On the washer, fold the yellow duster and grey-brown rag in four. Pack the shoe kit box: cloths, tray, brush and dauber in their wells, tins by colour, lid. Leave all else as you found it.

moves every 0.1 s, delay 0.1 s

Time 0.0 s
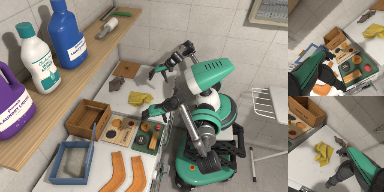C544 R526716511501600500404501528096t515488623i521606624m504606625r487607622l472604602e582693579 L514708420501600501596500471096t515512623i521394624m504394625r487393622l472396602e575715361

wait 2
Li501500500r500511501l500502501
Li502500500m501500500r500542494l502524507
Lm502500500r502564467l506554496
Li502500500r503552448l507562468
Lr502523454l504539454
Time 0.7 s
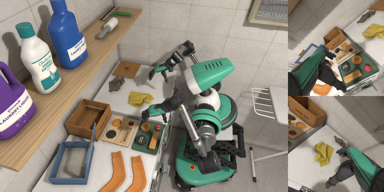C544 R526716511501600500404501528096t515488623i521606624m504606625r487607622l472604602e582693579 L514708420501600500596500471096t515512623i523395624m505394625r488436614l474422609e575715361

Lr501503475l502512463
Ll500499483
hold
Lr500500499
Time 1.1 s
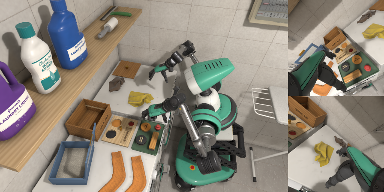C544 R526716511501600500404501528096t515488623i521606624m504606625r487607622l472604602e582693579 L514708420501600501596500471096t515512623i524395624m506394625r490459568l478461562e575715361

Ri501500500r500489501l500498501 Lr500500499l501500499
Ri502500500m501500500r500458494l502476507
Rm502500500r502436467l506446496
Rm502500500r503448447l507438468
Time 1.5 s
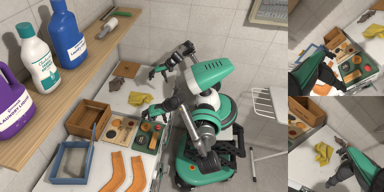C544 R526716511501600500404501528096t515488623i522605624m504606625r487578620l473590608e582693579 L514708420501600501596500471096t515512623i524395624m506394625r490460566l479461560e575715361

Ri501500500r502475456l504461454
Rl502488462
Rl500500484
Rr500501495l501500495
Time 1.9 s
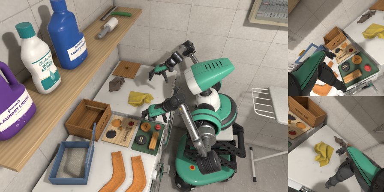C544 R526716511501600500404501528096t515488623i524605624m506606625r490539571l478539563e582693579 L514708420501600501596500471096t515512623i524395624m506394625r490460566l479461560e575715361

R501497500 L501497500
R502490499500500501500e497497499 L502490499500500501500e504490499
R503481499l500501499e496491498 L503481499e508480498
R504473499e498484497 L504473499e512469497
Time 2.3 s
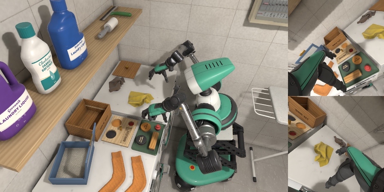C544 R526713511500600500404500528096t515488623i524605624m506606625r490540567l479538560e582693579 L515705420500600501596500471096t515512623i524395624m506394625r490460566l479461560e576714361

R503470500e500481496 L504471499e513463499
R501471500e502479496 L502472500e513464499
R500476500e504479497 L500476501e510468498
R499478500e505478497 L499477501e510469498
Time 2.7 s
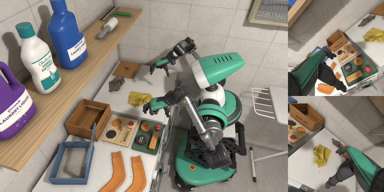C544 R527701511500600500404500528096t515488623i524605624m506606625r490540566l479539560e582686578 L516694420500600500596500471096t515512623i524395624m506394625r490460566l479461560e581699361

R499478500e505479498 L499477500e510470498
R500479500e505480498 L500478500e509471498
R500480500e505480498 L499480500e508472498
R499480501e505480498 L499480500e508471498
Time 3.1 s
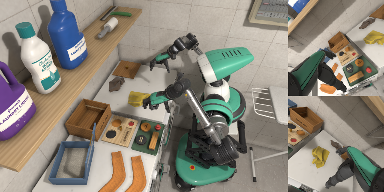C544 R527693511500600500404500528096t515488623i524605624m506606625r490540566l479539560e584677577 L516685420500600500596500471096t515512623i524395624m506394625r490460566l479461560e584687360

R499479501e505480498 L498479500e508470499
R499480501e504480498 L498479501e507470499
R498484501e504482498 L498483501e506473498
R498490501500500499500e502487499 L498489501500500500500e504480498
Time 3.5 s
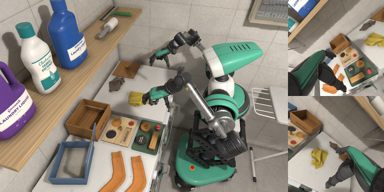C544 R526685511500600500404500528096t515488623i524605624m506606625r490540566l479539560e585669576 L515677420500600500596500471096t515512623i524395624m506394625r490460566l479461560e587674360

R498498501e500496500 L498497501500500499500
hold
hold
L500498500
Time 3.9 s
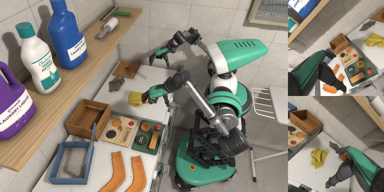C544 R526684512501600500404501528096t515488623i524605624m506606625r490540566l479539560e586667576 L514676420501600500596499471096t515512623i524395624m506394625r490460566l479461560e588669360

hold
hold
B501504500
B503516500
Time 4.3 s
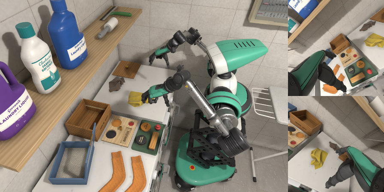C544 R526683511501600500404501528096t515488623i524605624m506606625r490540566l479539560e586666576 L515675420501600500596499471096t515512623i524395624m506394625r490460566l479461560e588669360

B506531500
B509545500
B511552500
B511555500
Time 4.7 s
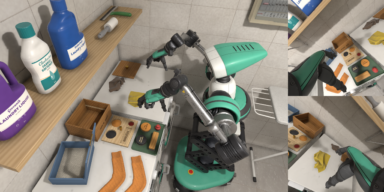C544 R520683500501600500404501528096t515488623i524605624m506606625r490540566l479539560e581667566 L508675409501600500596499471096t515512623i524395624m506394625r490460566l479461560e583669350

B510550500
B508541500
B505526500
B502512500
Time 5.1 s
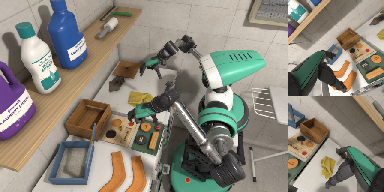C544 R510684482501600500404501528096t515488623i524605624m506606625r490540566l479539560e571666548 L499676391501600501596499471096t515512623i524395624m506394625r490460566l479461560e574669332

hold
hold
hold
hold
